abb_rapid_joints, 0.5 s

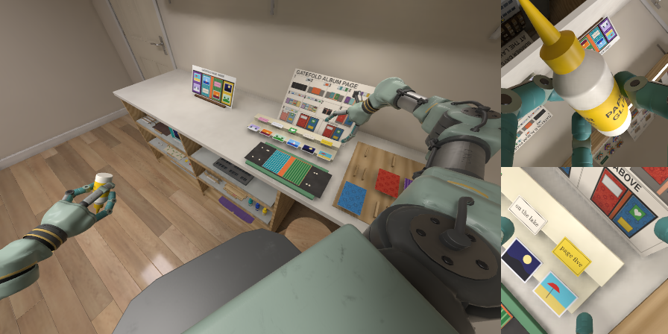R joints 84 81 -94 55 125 -65 128, 472 -731 142, 47 -3 -88, -70 -63 -34, 126, tips 0 -71 147, 61 35 147, -61 35 147. L joints 55 68 -77 126 7 -31 -22, 541 205 192, 81 -51 -29, 58 78 25, 34, tips 0 35 147, 18 -9 144, -15 -12 144. Torso joints 419. Base. Head -29 49. Camera 93 -39 611, 58 -31 -75, -48 -88 0
T_ROB_R: MoveAbsJ [83.7,81.1,-93.7,55.0,125.1,-65.4,128.1], vmax, fine, tool0;
T_ROB_R: g_MoveTo 126.1;
T_ROB_R: Set_thumb [0.0,-71.3,146.9];
T_ROB_R: Set_index [61.4,35.5,146.9];
T_ROB_R: Set_middle [-61.4,35.4,146.7];
T_ROB_L: MoveAbsJ [55.1,67.8,-77.3,125.9,6.8,-31.4,-22.5], vmax, fine, tool0;
T_ROB_L: g_MoveTo 33.8;
T_ROB_L: Set_thumb [0.0,35.2,146.6];
T_ROB_L: Set_index [18.5,-8.6,144.5];
T_ROB_L: Set_middle [-14.9,-12.0,144.2];
Set_torso [418.9];
Set_base [0.0,0.0,0.0];
Set_head [-28.5,48.7];

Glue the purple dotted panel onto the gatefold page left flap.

T_ROB_R: MoveAbsJ [79.0,82.0,-89.8,56.0,128.2,-71.8,87.9], vmax, fine, tool0;
T_ROB_R: g_MoveTo 126.9;
T_ROB_R: Set_thumb [0.0,-71.1,146.9];
T_ROB_R: Set_index [61.8,35.7,146.8];
T_ROB_R: Set_middle [-61.8,35.6,146.6];
T_ROB_L: g_MoveTo 19.1;
T_ROB_L: Set_thumb [0.0,10.2,137.5];
T_ROB_L: Set_index [15.4,2.3,140.5];
T_ROB_L: Set_middle [-9.9,5.9,137.5];
